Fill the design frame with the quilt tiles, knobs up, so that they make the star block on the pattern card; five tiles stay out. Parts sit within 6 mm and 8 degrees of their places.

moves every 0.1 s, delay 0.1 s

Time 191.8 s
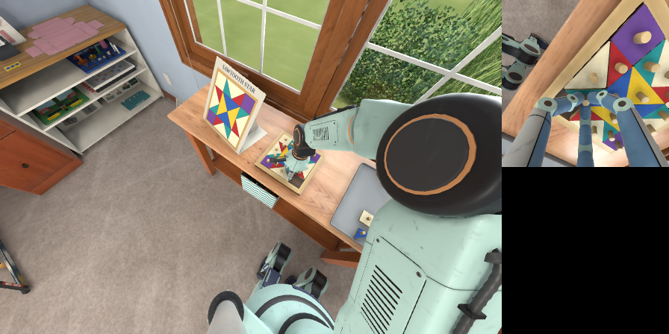C563 R543659326500600500540500591008t500489646i511506646m490506646e550531269

Rt500498500i502501500m498501500
Rt500496500i503502500m496502500
Rt500495499i504502499
Rm497502500
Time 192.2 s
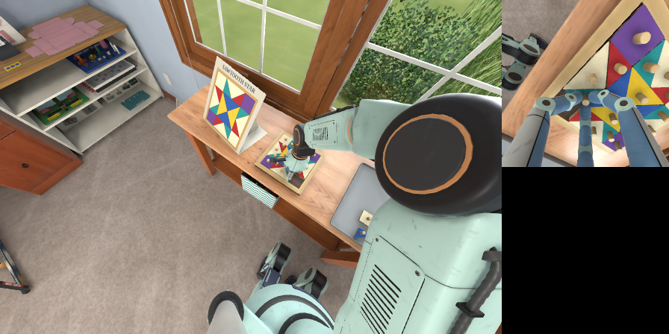C563 R543659326500600500540500592015t500485646i513508646m487508646e550531270

Rt500497500i502501500
Rm498501500
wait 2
R500494500
R501486500
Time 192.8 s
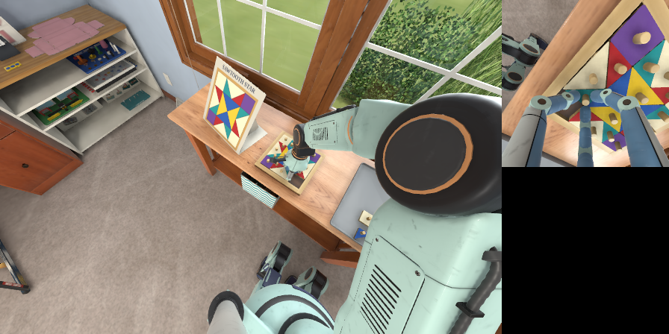C563 R543659326500600500540500592020t500482646i515509646m484509646e550530269

R503482498500499500500
R506482495
R516485489500497500500
R528491482499494500500
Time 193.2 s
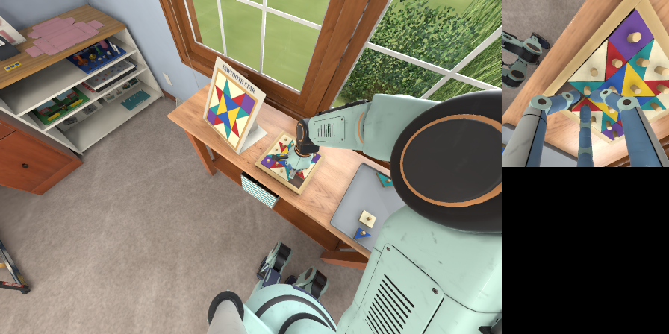C563 R545651324500600501539500592020t500482646i515509646m484509646e552525263

R539496475499491500500
R545498471500490500500
R548499468500489500500
R549500467499489500500
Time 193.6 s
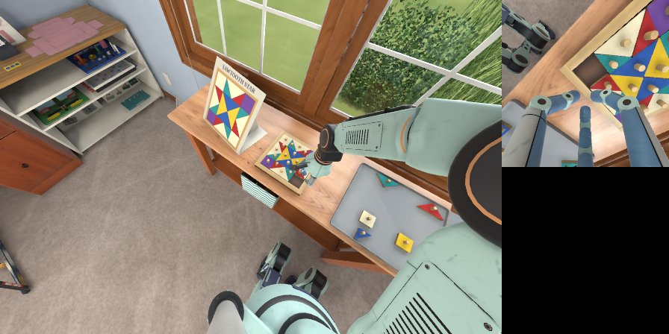C563 R563650313500600501526500597020t500482646i515509646m484509646e560520256

R549500467499489500500
R549500468500489499500
R550500467500489499500
R550500468499490499500
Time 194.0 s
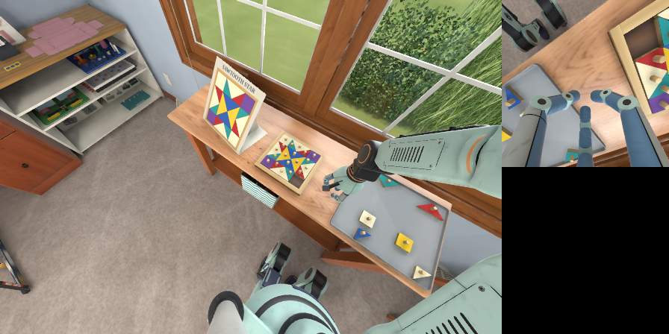C563 R585650299499600501509499600020t500482646i515509646m484509646e568518248

R548500468499490500500
R547501468499489500500
R541505472499490499500
R535509477499492499500
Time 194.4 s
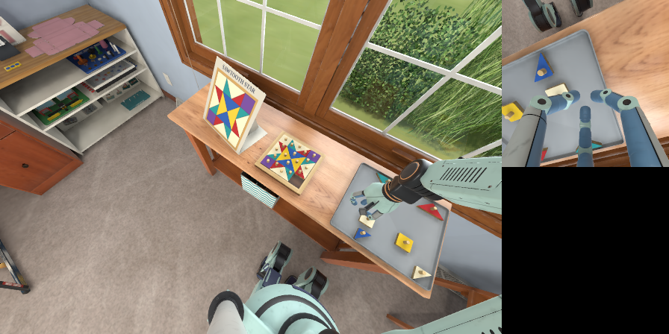C563 R606650285499600500493500600020t500482646i515509646m484509646e576518244

R523512485500495499500
R514514491500497499500
R506512496
R501508500
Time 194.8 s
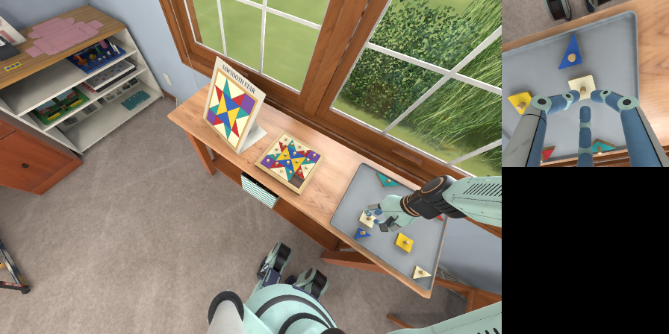C563 R615655279500600500486500599020t500482646i515509646m484509646e581521245

R500504501
R500502500
hold
R500500500
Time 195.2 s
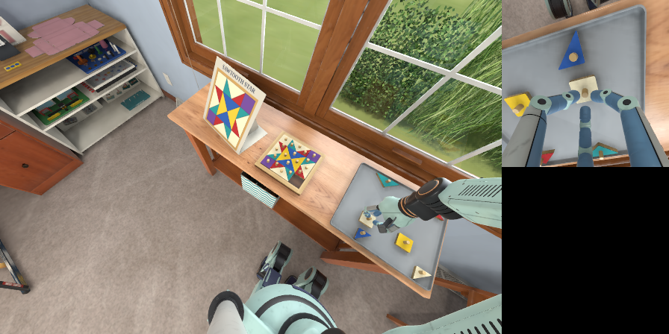C563 R615657279500600500486500599020t500482646i515509646m484509646e582522245

hold
hold
R500505500
R500509500
R500510500t500503499i496498499m504498499
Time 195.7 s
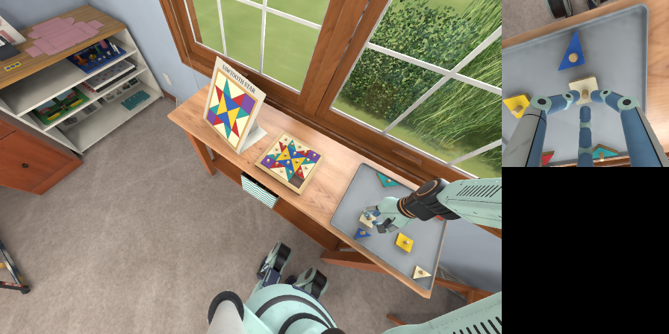C563 R615659279500600500486500599020t500482646i515509646m484509646e583523246

R500509499t500504500i497498500m504498500
R500506499i497498501
R500503500t500503501i497498501m503498501
Rt500504500i496498500m504498500
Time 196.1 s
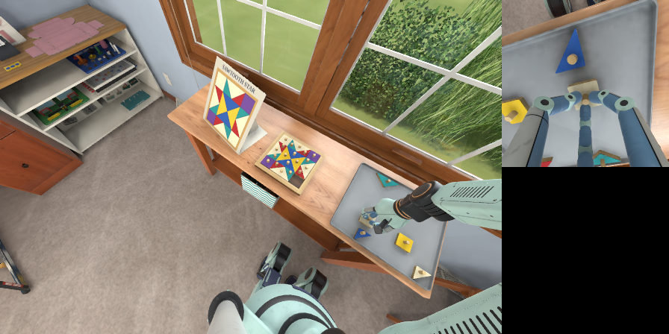C563 R615662279500600500486500599012t500486646i512507647m488507646e584525248

Rt500505500i495497500m504498500
Rt500501499i499499499m501499499
Rt500503498i495497497m505497497
R500499500t500507496i490494494m509494494
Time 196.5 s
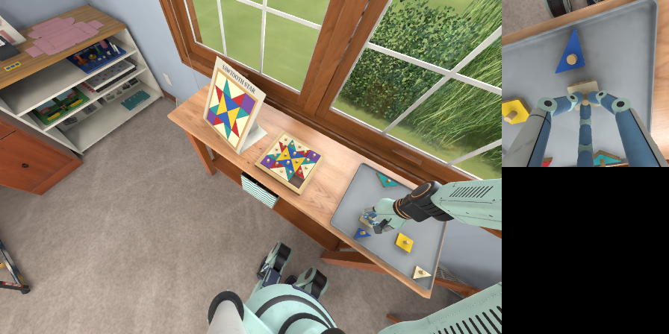C563 R615662279500600500486500599009t500487647i511506647m489506647e584525248

R500491500t500508496i490494494m510494494
R500481500m509495495
R498475501
R493473504
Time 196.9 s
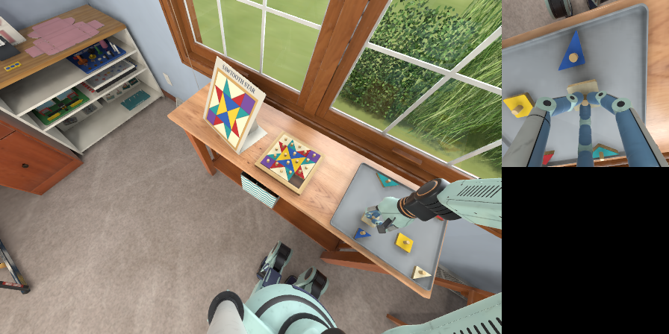C563 R615655279500600500486500599007t500488646i510505646m490506646e580521244

R482479511
R470487518
R459494525
R451498530
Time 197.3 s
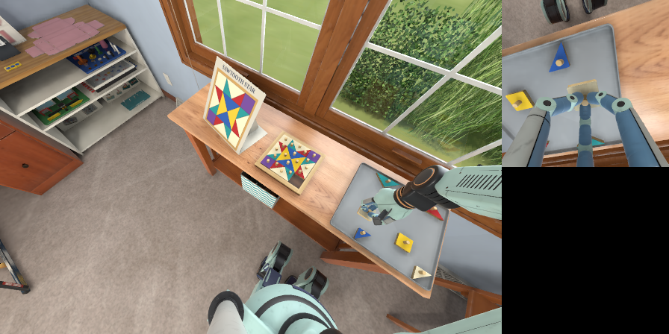C563 R602648286500600500486500599007t500488646i510505646m490506646e573517244

R448500531
R447501532
R447501532
R447500532
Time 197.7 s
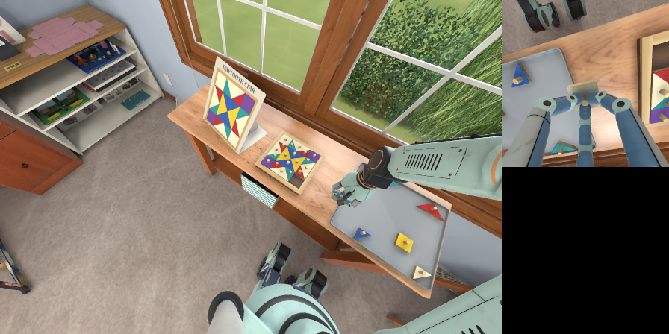C563 R579648300501600500486500599007t500488646i510505646m490506646e564517249

R447500532
R448502531
R455505527
R463509522
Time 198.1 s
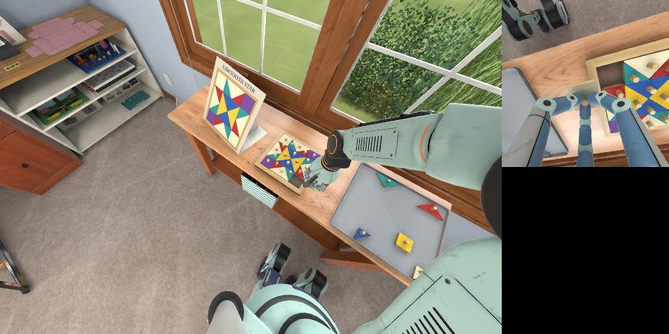C563 R557649312501600499486501599007t500488646i510505646m490506646e556520257

R474513516
R485514509
R494512504
R499508501
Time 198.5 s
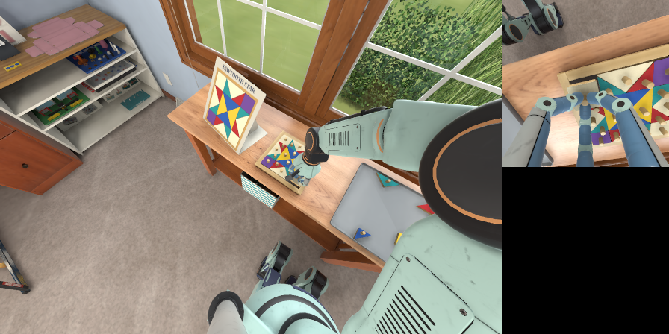C563 R549654317500600500486500599007t500488646i510505646m490506646e553525263

hold
R500502500
hold
hold
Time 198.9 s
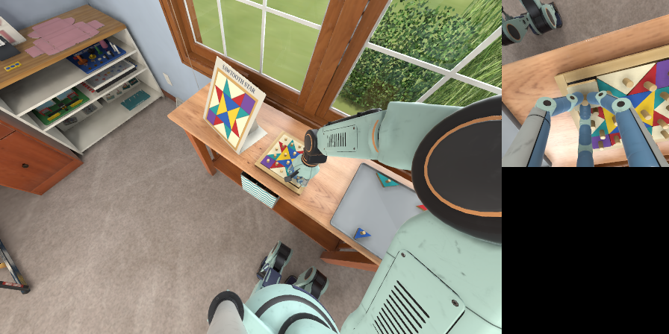C563 R549656317500600500486500599007t500488646i510505646m490506646e553525263

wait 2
R500502500500499500500
R500504500
R500505500500499500500
R500505500
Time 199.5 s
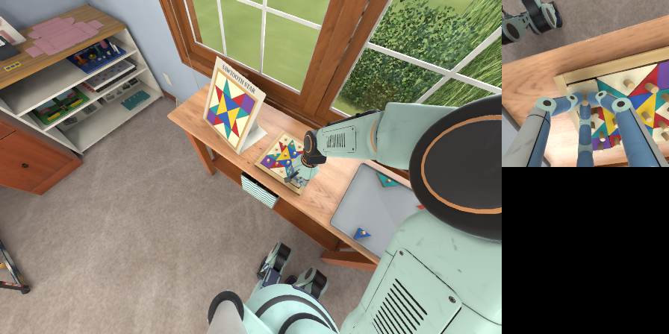C563 R549657317500600500485500599007t500488646i510505646m490506646e553526264

R500505500
R500504500
R500503500
R500502500t500504499i496497498m504498498
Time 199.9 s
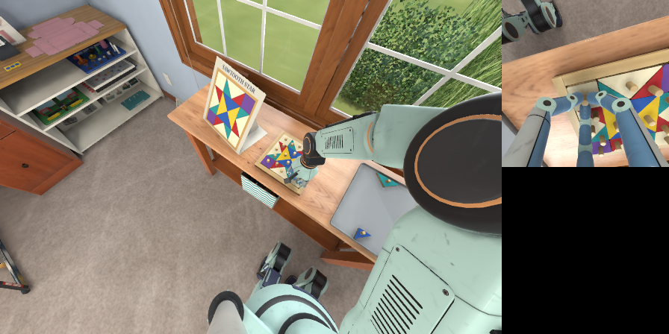C563 R549659317500600500485500599007t500488646i510505646m490506646e553527265

R500502500t500499500i499500500m501500500
Rt500498500i502501500m498501500
Rt500496500i503502500m496502500
Rt500496500i504502500
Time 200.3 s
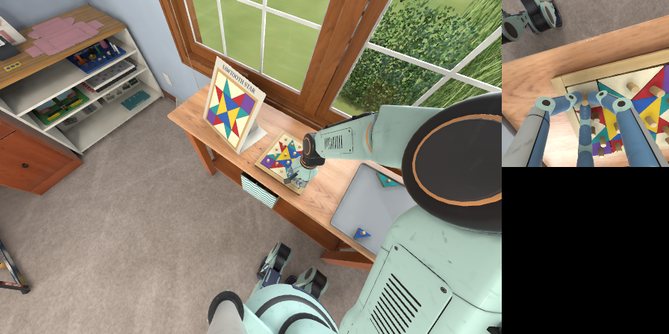C563 R549659317500600500485500599012t500485646i511507647m488507646e553527266

Ri504502500m497502500
Ri503502500
Rt500499500
Rm499501500
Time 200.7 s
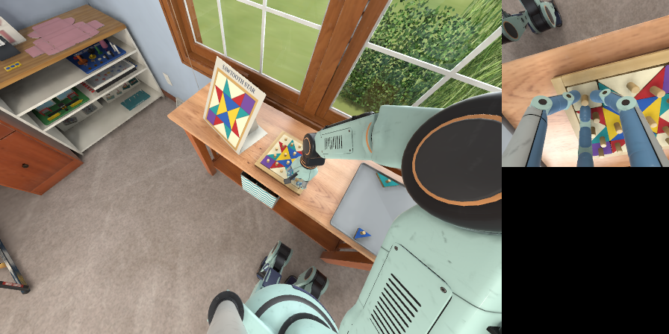C563 R549659317500600500485500599020t500482647i515509647m485509646e553527266

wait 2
R500492500
R501483500t500494500i505503500m495503500
R502473498t500485500i513507500m487507500
R503466495i512507500
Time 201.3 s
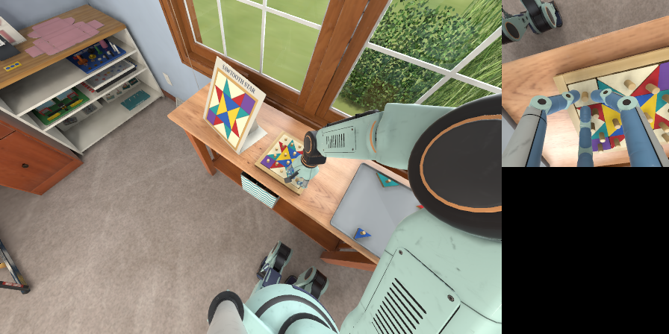C563 R549654317500600500485500599026t500479647i518510647m482510646e553523261

R509463486
R515463477
R520464470
R523466465
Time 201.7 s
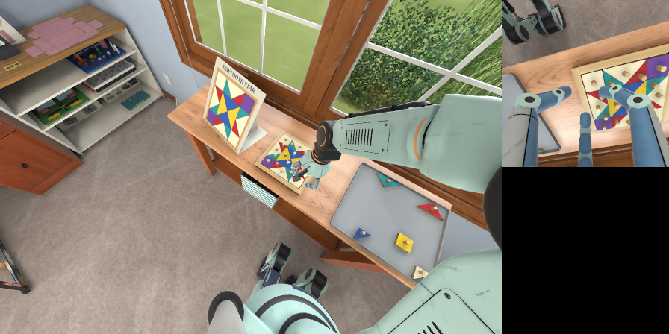C563 R554638310500600501485499599050t500467647i528516647m472516646e555513246

R523470464
R521475467
R515484477
R509491486
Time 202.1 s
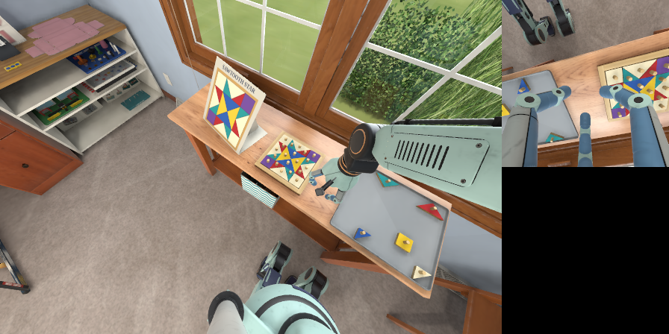C563 R564626295499600501485499599050t500467647i528517647m471516646e555506230

R505496494
hold
hold
hold
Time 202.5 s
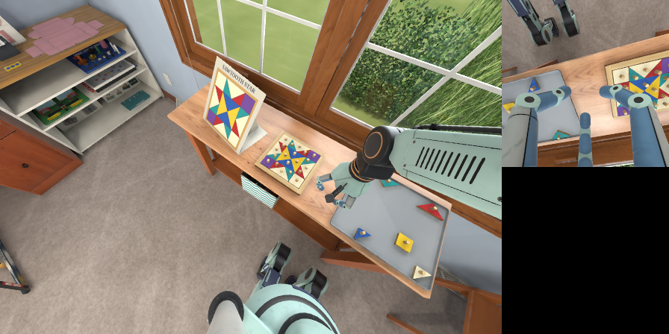C563 R566624293500600500485500599050t500467647i528517647m471516646e555505228

hold
hold
hold
hold
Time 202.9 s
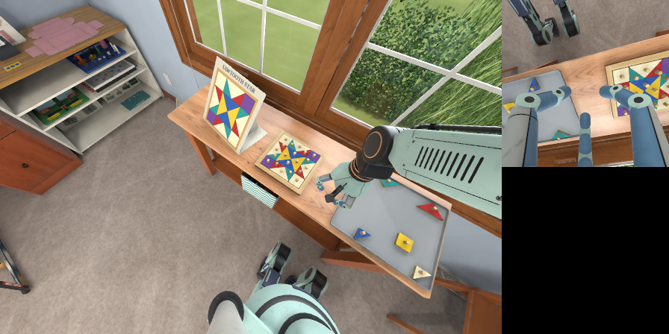C563 R566624293500600500485500599050t500467647i528517647m471516646e555505228

hold
hold
hold
hold
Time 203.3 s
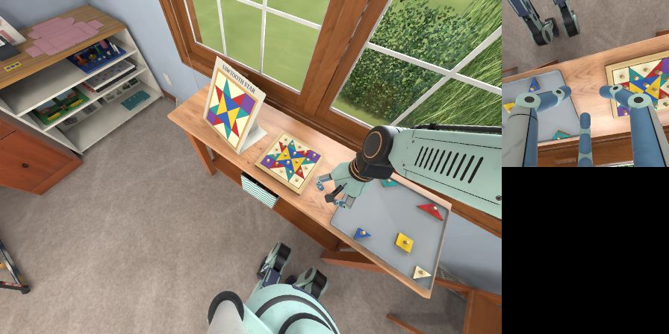C563 R566625293500600500485500599050t500467647i528517647m471516646e555505228

done
